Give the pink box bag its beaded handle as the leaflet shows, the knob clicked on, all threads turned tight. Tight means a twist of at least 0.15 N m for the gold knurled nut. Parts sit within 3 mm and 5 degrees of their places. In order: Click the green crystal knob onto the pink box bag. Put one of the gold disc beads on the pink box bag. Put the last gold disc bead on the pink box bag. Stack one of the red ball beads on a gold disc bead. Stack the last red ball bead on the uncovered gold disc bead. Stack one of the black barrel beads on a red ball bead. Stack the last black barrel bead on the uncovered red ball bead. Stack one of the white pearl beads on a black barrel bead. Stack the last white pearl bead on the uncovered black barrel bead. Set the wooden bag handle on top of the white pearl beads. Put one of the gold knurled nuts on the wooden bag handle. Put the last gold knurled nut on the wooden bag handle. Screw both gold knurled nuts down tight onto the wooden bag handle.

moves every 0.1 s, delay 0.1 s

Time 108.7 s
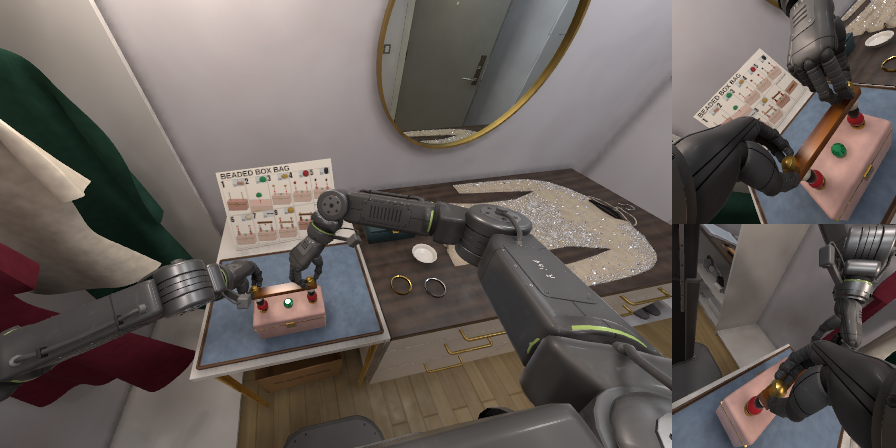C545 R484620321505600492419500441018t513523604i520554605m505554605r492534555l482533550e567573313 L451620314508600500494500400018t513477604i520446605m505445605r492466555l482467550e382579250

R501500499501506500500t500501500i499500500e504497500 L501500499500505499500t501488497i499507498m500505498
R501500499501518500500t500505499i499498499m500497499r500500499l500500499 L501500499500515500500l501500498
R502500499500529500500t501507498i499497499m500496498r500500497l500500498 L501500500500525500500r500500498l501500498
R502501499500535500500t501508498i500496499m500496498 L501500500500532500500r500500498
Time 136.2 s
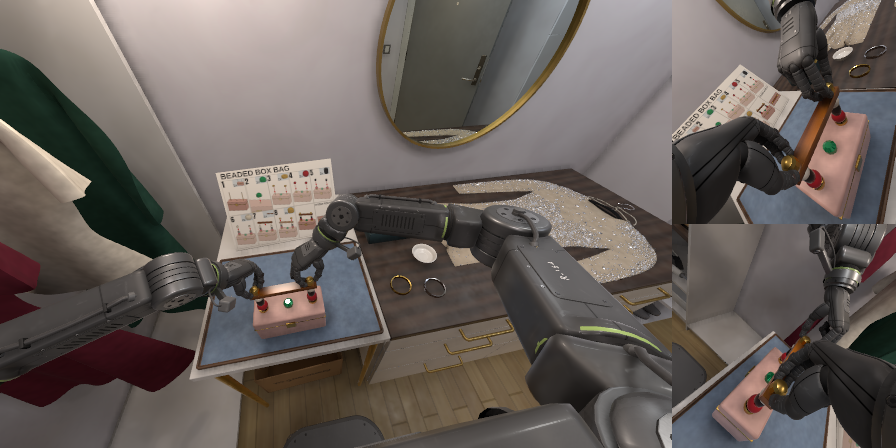C545 R484621321502600492402500480015t512525604i520553605m505553605r492533551l483533546e576570312 L451621314508600496457500410015t513475604i520446605m505447604r492467551l483467546e379574248

R501500499500536501500i499495499m500495498r500500498l500501498 L501500500501534500500i499504499m500502499l500499498
R501500499500534501500 L501500500500534500500t499492498i499505499m500503499r500499498
R501500499500533501500 L501499500500534500500t500491497
R501500499499533500500r500501499l500501499 L501499500500535500500t500490497i499506498m500504499r500499498l500499499
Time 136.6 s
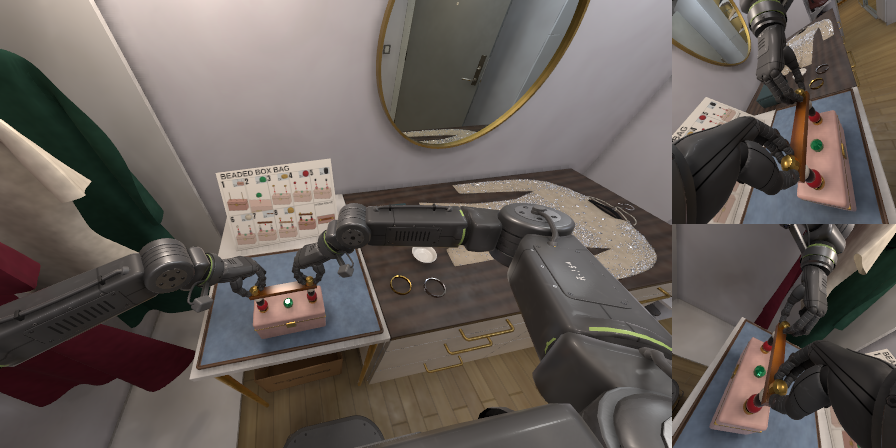C545 R484621321498600492402500521015t512525604i520553605m505553605r492533549l482534544e581569310 L451621314505600493425500434015t513474604i520447605m505447604r492466549l482466544e379572249

R501500499499534500500 L501499500500536500500
R501500499500536500500 L501500500500538500500l500499499
R501500499500538500500 L501500499500540500500r500499499
R501500499500536500500i499494498r499501499 L501499499500539500500
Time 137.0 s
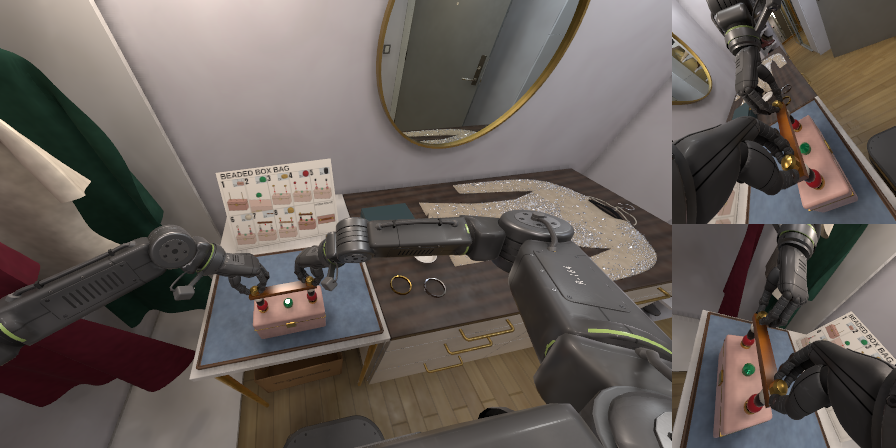C545 R484621321495600493419500558015t512525604i520553605m505553605r492534548l482535543e581573309 L451621314502600492404500472014t513474604i520446605m505447605r492465547l482465543e382573255

R501500499500532501500 L501499499500535500500e515503524
R501499499500524501500t500505499i500497499m500497499 L501499499500526500500t500495499i499503499m500502499
Rt500501500i500501500m500501500r501499501 L501498499500515500500t501500500i500501500m500501500
Rt500499500 Lt500501500i500499500m500499500
